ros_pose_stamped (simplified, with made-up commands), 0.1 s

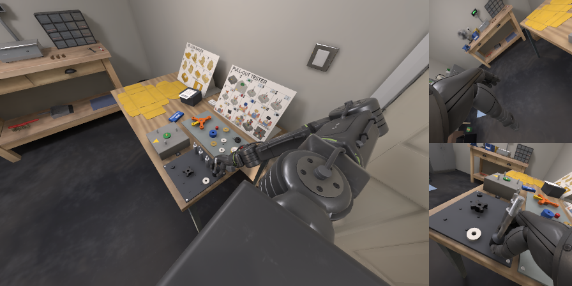R 321 -307 23, 7 41 -91, 98 -17 0, 20, tips 13 22 104, 20 55 105, 6 54 105, -8 34 53, -17 33 48. L 502 201 342, 0 0 -100, -100 0 0, 81, tips 13 10 103, 18 -89 104, 3 -90 105, -11 -90 102, -24 -88 86. Base. Head -48 49. Camera 105 -59 593, 44 -49 -75, -74 -67 0
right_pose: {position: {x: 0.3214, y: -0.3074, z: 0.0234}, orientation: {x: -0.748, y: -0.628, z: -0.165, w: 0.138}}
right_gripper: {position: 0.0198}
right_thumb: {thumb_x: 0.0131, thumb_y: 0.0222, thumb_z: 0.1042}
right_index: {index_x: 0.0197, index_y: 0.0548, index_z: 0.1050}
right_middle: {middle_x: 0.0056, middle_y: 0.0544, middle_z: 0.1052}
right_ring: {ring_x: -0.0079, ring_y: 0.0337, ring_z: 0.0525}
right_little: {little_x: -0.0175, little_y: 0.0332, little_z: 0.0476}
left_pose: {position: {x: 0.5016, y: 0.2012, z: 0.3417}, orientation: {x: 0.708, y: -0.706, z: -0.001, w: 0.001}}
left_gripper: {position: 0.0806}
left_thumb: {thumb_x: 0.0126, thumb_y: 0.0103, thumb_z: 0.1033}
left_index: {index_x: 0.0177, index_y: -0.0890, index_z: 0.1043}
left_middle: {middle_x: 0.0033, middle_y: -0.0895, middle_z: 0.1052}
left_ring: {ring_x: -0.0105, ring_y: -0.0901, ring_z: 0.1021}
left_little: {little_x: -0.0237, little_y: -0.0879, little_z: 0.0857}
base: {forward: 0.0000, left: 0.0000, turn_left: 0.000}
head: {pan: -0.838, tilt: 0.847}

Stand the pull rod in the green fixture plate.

right_pose: {position: {x: 0.3214, y: -0.3100, z: 0.0431}, orientation: {x: -0.746, y: -0.629, z: -0.165, w: 0.141}}
right_gripper: {position: 0.0052}
right_thumb: {thumb_x: 0.0142, thumb_y: 0.0377, thumb_z: 0.0997}
right_index: {index_x: 0.0187, index_y: 0.0478, index_z: 0.1031}
right_middle: {middle_x: 0.0053, middle_y: 0.0462, middle_z: 0.1021}
right_ring: {ring_x: -0.0080, ring_y: 0.0337, ring_z: 0.0509}
right_little: {little_x: -0.0170, little_y: 0.0332, little_z: 0.0463}
left_pose: {position: {x: 0.5016, y: 0.2013, z: 0.3417}, orientation: {x: 0.708, y: -0.707, z: 0.000, w: 0.001}}
base: {forward: 0.0000, left: -0.0002, turn_left: 0.000}
head: {pan: -0.837, tilt: 0.846}
